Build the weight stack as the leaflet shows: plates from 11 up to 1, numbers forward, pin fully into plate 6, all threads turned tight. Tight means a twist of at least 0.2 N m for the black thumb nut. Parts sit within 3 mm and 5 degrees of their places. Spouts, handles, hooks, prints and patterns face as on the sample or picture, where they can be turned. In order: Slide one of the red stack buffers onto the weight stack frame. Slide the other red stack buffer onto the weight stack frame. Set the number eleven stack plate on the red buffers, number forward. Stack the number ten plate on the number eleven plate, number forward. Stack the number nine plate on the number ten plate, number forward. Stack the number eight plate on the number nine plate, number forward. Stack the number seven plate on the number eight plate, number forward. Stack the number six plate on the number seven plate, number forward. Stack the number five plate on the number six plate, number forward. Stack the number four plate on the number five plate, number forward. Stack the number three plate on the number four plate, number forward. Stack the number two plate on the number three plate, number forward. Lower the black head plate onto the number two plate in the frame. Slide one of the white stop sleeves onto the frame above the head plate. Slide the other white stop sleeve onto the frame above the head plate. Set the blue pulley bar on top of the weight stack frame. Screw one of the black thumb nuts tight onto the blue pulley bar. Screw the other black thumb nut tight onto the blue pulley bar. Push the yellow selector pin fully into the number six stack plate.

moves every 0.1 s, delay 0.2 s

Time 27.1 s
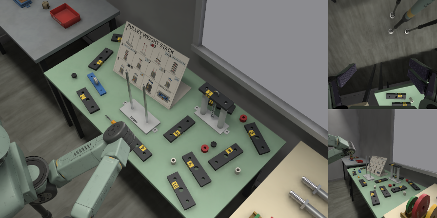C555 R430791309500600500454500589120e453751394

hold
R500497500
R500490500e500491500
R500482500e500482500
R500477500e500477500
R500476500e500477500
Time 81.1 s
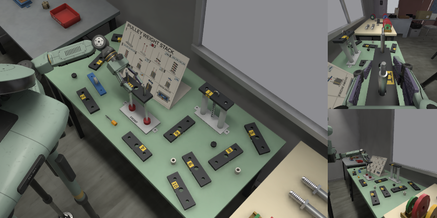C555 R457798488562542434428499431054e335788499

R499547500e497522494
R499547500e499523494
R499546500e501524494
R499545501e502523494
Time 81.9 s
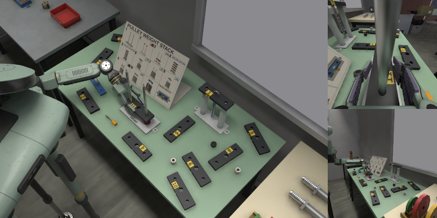C555 R457837488562542434428499431054e335807494

R499507500
R499503501
hold
hold
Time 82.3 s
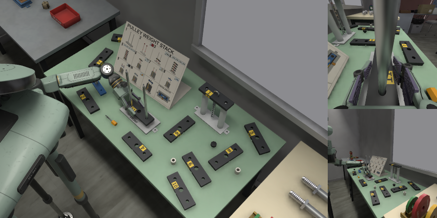C555 R457840488562542434428499431054e336809493

Re500505498
Re502518493
Re504527489
Re506530487
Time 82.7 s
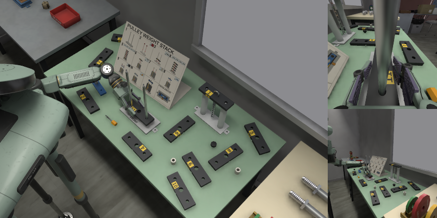C555 R457840488562542434428499431054e336811492

Re507529487
Re506522490
hold
hold
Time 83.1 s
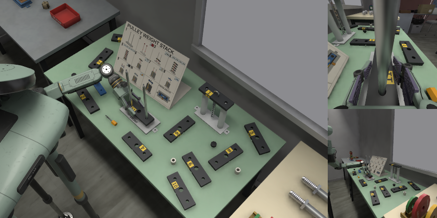C555 R457840488562542434428499431054e339822488

R500502500500500500513
hold
hold
hold
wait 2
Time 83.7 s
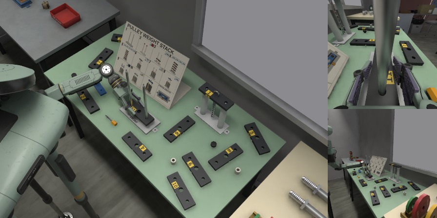C555 R457841488562542434428499431056e339823487

hold
hold
R499499501
R494494506
R488487512500500500507
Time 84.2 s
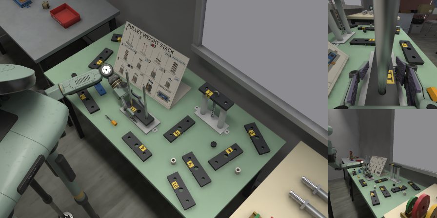C555 R457841488562542434428499431068e339823487

R483481518
R479478520
R469477519499500499500
R459478513
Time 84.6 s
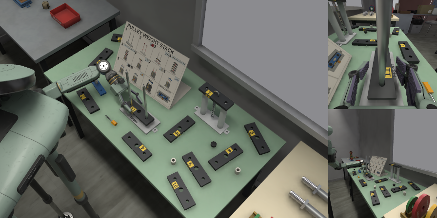C555 R450834495562542434428499431074e336819488

R455482504498500498500
R459486494497500497500
R474490481497501497500
R489492469497502498500
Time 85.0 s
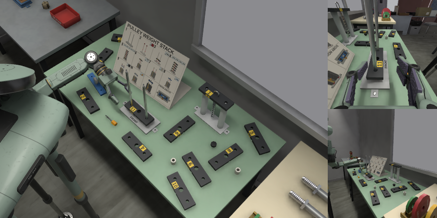C555 R435827498564539434428499431074e325818482

R509493457498502499500
R523494449498502499500
R534495446499502499500e507508501
R539496448499502499500e513505508
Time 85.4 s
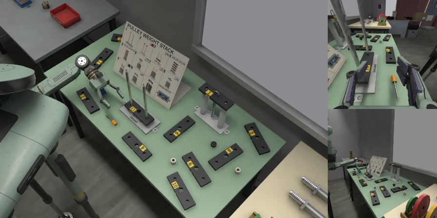C555 R433823484564536431427499432074e322822475

R542497448e521505513
R543497451500502500500
R544498450
R544498450500502500500
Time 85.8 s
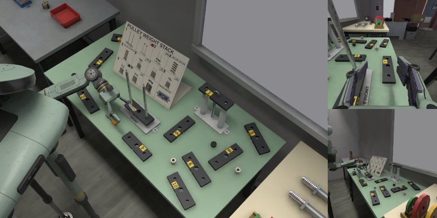C555 R449822462562534429425499434074e329824481

R542499450
R543500448500502499500
R542500447500502499500
R539501447500502500500
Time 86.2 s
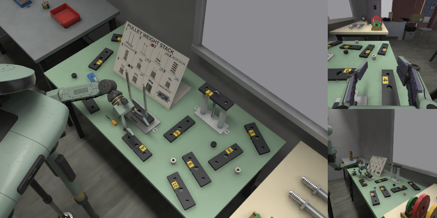C555 R467821441560535428423498436074e346823491

R536504444500503500500
R532507444500504500500e558502508
R533511444501506500500
R535515448502507501500
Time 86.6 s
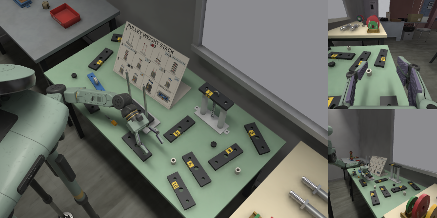C555 R482822419556535425420498440074e370822497

R540518453503508501500
R541520461504508502500
R535523470504507502500
R527524479503505501500
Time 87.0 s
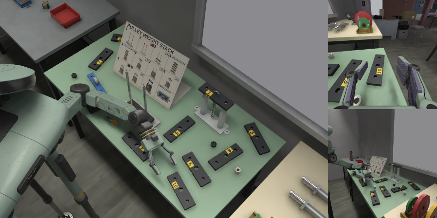C555 R497828398546538420414499449074e398822495

R516522488502503500500
R508517495501501500500
R502510499
hold
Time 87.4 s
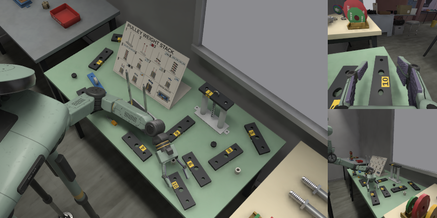C555 R506837390540542418410499456075e408823490

hold
hold
R502510498
R504519495
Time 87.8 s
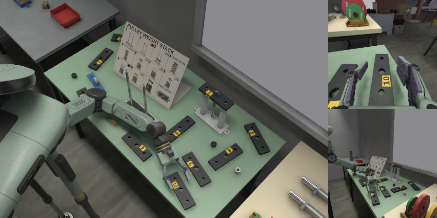C555 R507839390540542419411499455074e408823490

R504522494
R503519495
R501513497
R501507499
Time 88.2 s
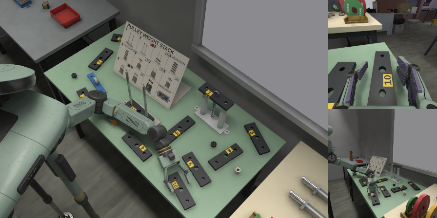C555 R508846388540542419410499455074e408827487

hold
hold
R500500500500500500460
R500500500500500500460
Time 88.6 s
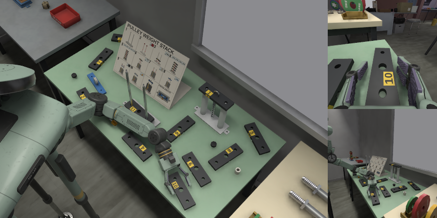C555 R508849388540542419411499455074e408828487

R500500500500500500460
R500500501500500500460
R500500501500500500460
R501500500500500500460
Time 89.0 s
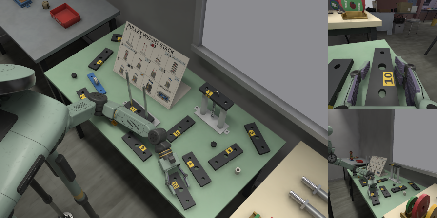C555 R508848388540542418410499456056e408828487

R500500500501500500490
R500500500501499500490
R500500500500499500490
hold
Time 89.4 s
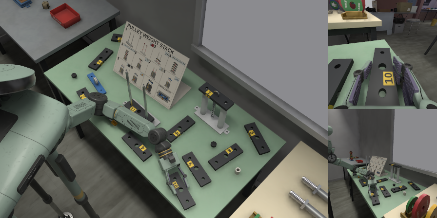C555 R508848388540543419411499455054e408827487

hold
hold
R501491500
R500480500
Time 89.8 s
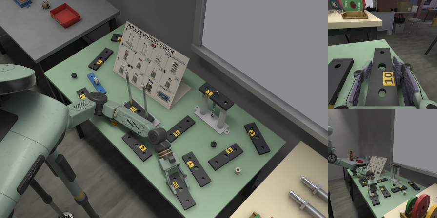C555 R508848388540542419411499455054e408828487

R496467503
R490462508499499499500
R479466518499497499500
R469473528499495499500
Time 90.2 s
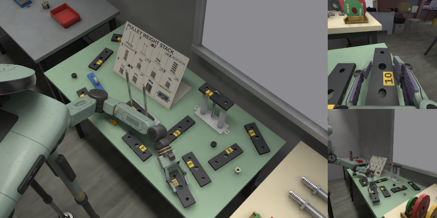C555 R506838389541543419411499454054e408822491

R465472535499495500500e452495517
R465466539499496500500e450492516
R468461541499497500500
R471458541499497499500
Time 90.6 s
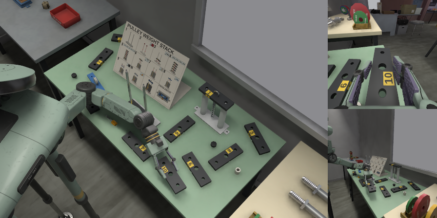C555 R493826403546543422414498448054e390818499

R473457540499497499500
R474456539
R476455539499498499500
R477453541499497499500
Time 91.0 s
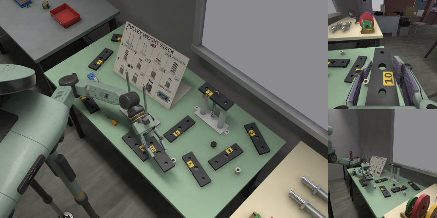C555 R480807422549543424417499445054e373811503

R477454540
R477453542499498499500
R479455542499498500500
R480456543499497499500
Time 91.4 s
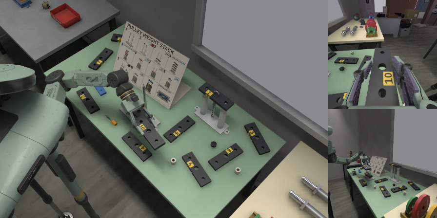C555 R471791436552543426418499442054e361805504

R480457545499497499500
R481458549499496499500
R483461551499496499500
R486464554499496499500
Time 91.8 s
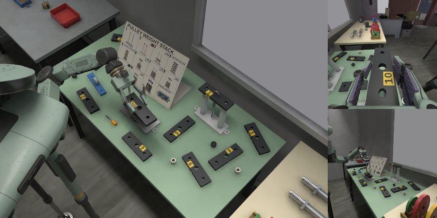C555 R462775455554544428421498439054e354798504

R489471555499496499500
R493478556499495499500
R496489550499495499500
R498499539499496499500
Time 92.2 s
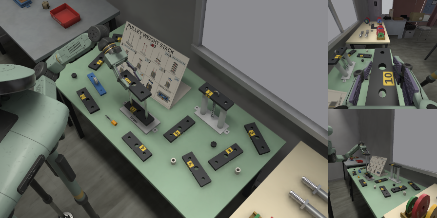C555 R457763480559544432425499434054e351792505

R499505525499497499500
R499508513
R499505504
hold
